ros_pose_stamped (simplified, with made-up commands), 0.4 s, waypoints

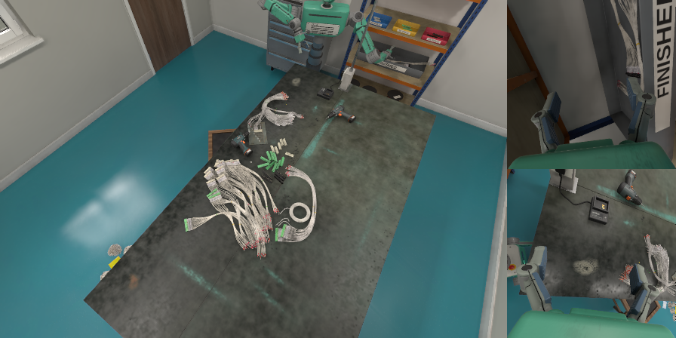R 504 -134 1052, 38 51 -77, 90 -41 17, 116. L -153 765 724, -83 49 -26, 23 -13 -96, 99. Base. Camera 2518 -193 2312, -53 -10 -84, -18 98 -1
right_pose: {position: {x: 0.5042, y: -0.1336, z: 1.0523}, orientation: {x: -0.776, y: -0.533, z: -0.318, w: 0.111}}
right_gripper: {position: 0.1160}
left_pose: {position: {x: -0.1530, y: 0.7649, z: 0.7245}, orientation: {x: -0.690, y: -0.396, z: 0.301, w: 0.527}}
left_gripper: {position: 0.0988}
base: {forward: 0.0000, left: 0.0000, turn_left: 0.000}

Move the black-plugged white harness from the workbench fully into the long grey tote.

right_pose: {position: {x: 0.5040, y: -0.1335, z: 1.0524}, orientation: {x: -0.776, y: -0.533, z: -0.319, w: 0.112}}
left_pose: {position: {x: -0.0925, y: 0.7418, z: 0.7206}, orientation: {x: -0.676, y: -0.388, z: 0.310, w: 0.544}}
base: {forward: 0.0000, left: -0.0002, turn_left: 0.000}
